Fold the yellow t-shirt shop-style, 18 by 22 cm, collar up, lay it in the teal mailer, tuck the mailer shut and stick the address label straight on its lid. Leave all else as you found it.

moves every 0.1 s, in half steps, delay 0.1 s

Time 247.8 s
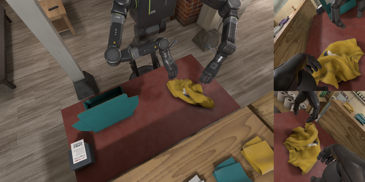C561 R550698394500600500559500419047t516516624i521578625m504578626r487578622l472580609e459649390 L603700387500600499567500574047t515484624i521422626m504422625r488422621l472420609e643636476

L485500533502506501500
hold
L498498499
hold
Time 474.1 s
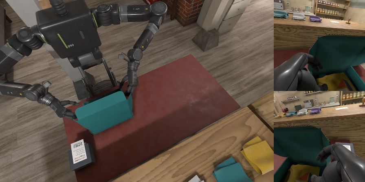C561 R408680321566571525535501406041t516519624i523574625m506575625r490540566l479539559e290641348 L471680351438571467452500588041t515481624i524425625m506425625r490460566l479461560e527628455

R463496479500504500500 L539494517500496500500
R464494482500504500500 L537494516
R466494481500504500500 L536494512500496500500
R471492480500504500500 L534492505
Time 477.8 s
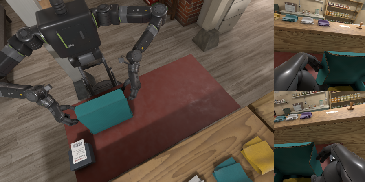C561 R411676312569571515522500402041t516519624i524575625m506575625r490540566l479539559e295641344 L476676341443571458440500580040t515481624i523426625m506425625r490460566l479461560e527627448

R495504515500492500500 L492506516500508500500
R492506518500490500500 L492508518500510500500
R491508520500490500500i501500501 L489508520500510500500e501494511
R491510522501490498500 L489508522500510500500
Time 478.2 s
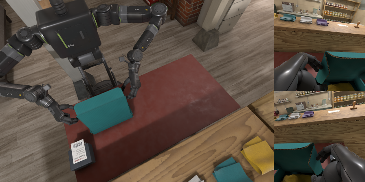C561 R409677314568571518526500404040t516519624i524574625m506575625r490540566l479539559e292641346 L475677344442571461444500583040t515481624i524426625m506425625r490460566l479461560e527627451

R492510525503490499500i500500501 L486508523500508500500
R491512527502492501500 L486510525500508500500
R491512529500492500500 L486512525500508500500i501501500
R491514529500492500500i500501500 L485514527500508500500
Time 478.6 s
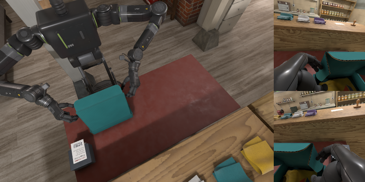C561 R407679318567571522531500405041t516519624i524574626m506575625r490540566l479539559e290641348 L473679348440571463448500585040t515481624i524426625m506425625r490460566l479461560e527628454

R491514527500492500500 L487514525502508501500
R490514524500494500500i500500499 L488514523502508501500
R491514522500494500500 L489512520i500500501
R492512518i500499499 L490512518
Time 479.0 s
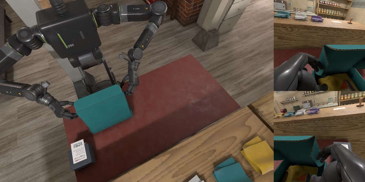C561 R405682323567571524534500406041t516519624i524576626m506575625r490540566l479539559e287641351 L471682353438571466451500587040t515481624i524426625m506425625r490460566l479461560e527628457

R496508513 L494508513i500499500
Li499499499
hold
hold
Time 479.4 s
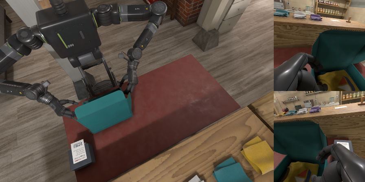C561 R404683325566571525536500407041t516519624i524575625m506575625r490540566l479539559e287641351 L470683355438571466452500588040t515481624i524426625m506425625r490460566l479461560e527629458

hold
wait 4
R487496489493498502500 L518494502496504494500
R475490479485494501500 L534490505491506489500
R468488470480492502500 L547486505487508483500
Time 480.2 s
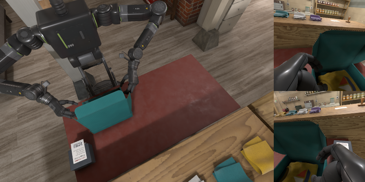C561 R402683323565572523537496407041t516519624i524575625m506575625r490540566l479539559e285640352 L473682355440572466454503589040t515481624i524425625m506425625r490460566l479461560e527629460

R468486470479492501500 L544488506487510483500
R472486470479492501500 L542486501487510483500
R480484470476490503500 L535484497487510481500
R492484472476490503500 L525482487485510480500
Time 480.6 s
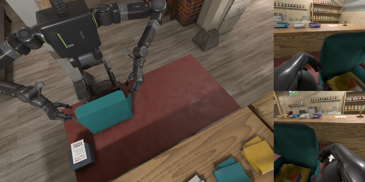C561 R397680317563576516543483411041t516519624i524575625m506575625r490540566l479539559e282637355 L481680355446576463461516590040t515481624i524425625m506425625r490460566l479461560e527627465

R500482475474490502500 L516482482484512478500
R505480478474488502500 L511482478484512478500
R507478477472488501500e507490492 L507480477484512478500
R510478476472488501500 L508478475484510478500
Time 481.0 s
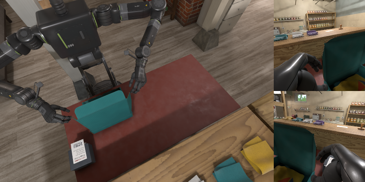C561 R397677312561579507549469419041t516519624i524575625m506575625r490540566l479539559e283636355 L484677351455579459471531591040t515481624i524425625m506425625r490460566l479461560e527627464

R510476476472488503500 L510478476484510478500
R511478474473490504500 L511478474484512478500
R511478472474490502500 L509476473484512478500
R513480473474490502500 L510478470484510478500
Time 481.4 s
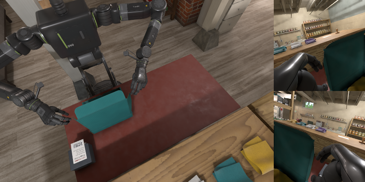C561 R399673307559580499555458428041t516519624i524575625m506575625r490540566l479539559e284635353 L486674347462580454482542589040t515481624i524425625m506425625r490460566l479461560e527627462

R516482471476490503500 L510480470485510480500
R522482471479490501500 L507484466487510483500
R528484471479492501500 L502484461487510483500
R543486472479492501500 L495488452489508484500
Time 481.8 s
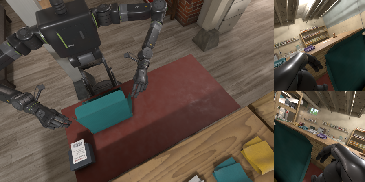C561 R403670300559580489561447441041t516519624i524575625m506575625r490540566l479539559e288635349 L488670339470580448495553585040t515481624i524425625m506425625r490460566l479461560e527627456

R550490476480492502500 L488488448488508486500
R542492486487494500500 L481492460492504491500
R528494499 L482494477
R518496508 L482496492e498500480
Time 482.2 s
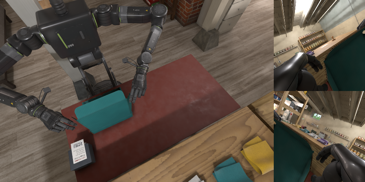C561 R411669297559579484563443448041t516519624i524575625m506575625r490540566l479539559e294637344 L486669331473579445502557582040t515481624i524425625m506425625r490460566l479461560e527629449

R515496511 L482496496e497498482
R515498511 L482498496e499500489
R516496509 L483498494e498506487
R518500510 L481500494t500501500e499508489
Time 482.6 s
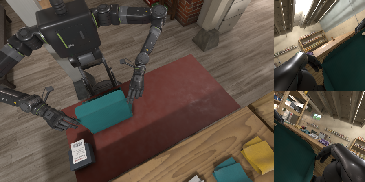C561 R414668299559579484563443448041t515519624i524575625m506575625r490540566l479539559e296639343 L483668330474579445502557582040t515481624i524425625m506425625r490460566l479461560e527629446

R515500511 L480500496
R512500514 L479500499
R510498516 L480500502
R508500520 L481500506
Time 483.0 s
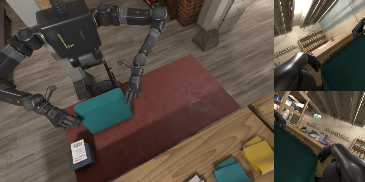C561 R417669300559579484563443448041t514519624i524575625m506575625r490540566l479539559e298641342 L480669329474579445502557582042t513482624i524425625m506425625r490460566l479461560e526630445

R506500519 L483500507t503499500
R505502518500500500500 L482502509t505498500
R503502516t505501500 L485500508
Rt506502501 L488500504t507497500
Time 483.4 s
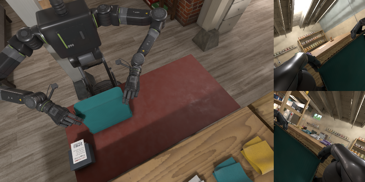C561 R418669303558580484563443448042t511518624i524575625m506575625r490540566l479539559e298643342 L477669330474580445502557582042t511483624i524425625m506425625r490460566l479461560e526631445

R504500508t507502501 Lt508497500
Rt508502501
Lt509496500
Rt509502500 Lt510496500
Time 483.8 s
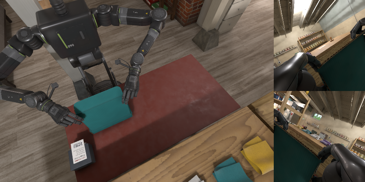C561 R417669303558580484564443448042t512518624i524575625m506575625r490540566l479539559e298643342 L477669330474580445502557582043t511483624i524425625m506425625r490460566l479461560e526631445

Rt509503500 Lt510495500
Rt509503500 Lt510495500
Rt509503500 Lt510495500
Rt510503500 Lt511494500
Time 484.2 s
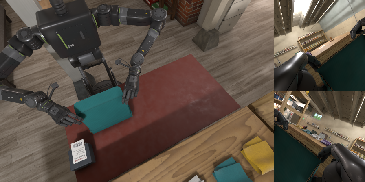C561 R417669303558580484564443448042t513518624i524575625m506575625r490540566l479539559e298643342 L477669330474580445502557582042t513483624i524425625m506425625r490460566l479461560e526631445

hold
hold
Rt510504500 Lt510494500
Lt510494500
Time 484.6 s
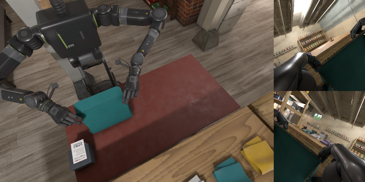C561 R417669303558580483564443448042t514518624i524575625m506575625r490540566l479539559e298643342 L477670330474580445502557582042t514482624i524425625m506425625r490460566l479461560e526631445

hold
Lt510494500
hold
L493498502
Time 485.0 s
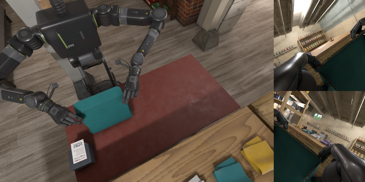C561 R417669303558580483564443448041t515518625i524575625m506575625r490540566l479539559e298643342 L477670330474580445502557582041t515482625i524425625m506425625r490460566l479461560e526631445

R501500509 L490498505t510494499
R498500514 L487500508t510494499
R495502522 L483502513
R496504526t509504499 L483504520
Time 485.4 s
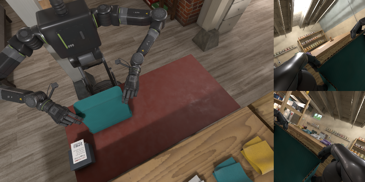C561 R416670305558580483564443448041t515519625i524575625m506575625r490540566l479539559e297643343 L476670332474580445502557582040t515480625i524425625m506425625r490460566l479461560e526632446

R494508530 L482506523
R494510532 L481506527
R491512533 L480510529
R491512535t509503500 L479512531t509496499
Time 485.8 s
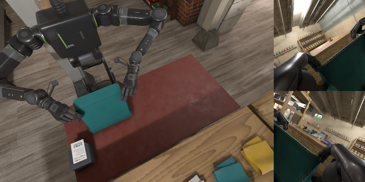C561 R414671309558580483564443448039t515520624i524575625m506575625r490540566l479539559e294645346 L474672336474580445502557582039t516480624i524425625m506425625r490460566l479461560e527634449

R491514535 L478514529500502500500t509497499
R491516535t509502500 L478514529
R491516533t508501500 L481516527t509498500
R491518533t508501501 L481516527t508498500
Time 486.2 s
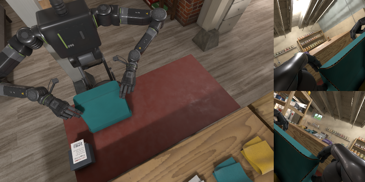C561 R412674315558580483564443448039t516521624i524575625m506575625r490540566l479539559e291647349 L472674342475580445503557582039t516479624i524425625m506425625r490460566l479461560e527636453

R494518530 L481516525
R495518528t508501501 L482516523t508498500
R496516524 L485514520
R498512518t508501500 L487512515t507498501
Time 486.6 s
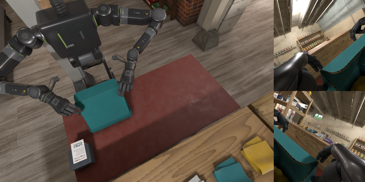C561 R410677319558580483564443448041t516519625i524575625m506575625r490540566l479539559e289649351 L470678346475580445503557582040t516481624i524425625m506425625r490460566l479461560e526639456

R500508513
hold
Rt507502500
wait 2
R503502505 L493504502t506497499
R501506509 L492506506
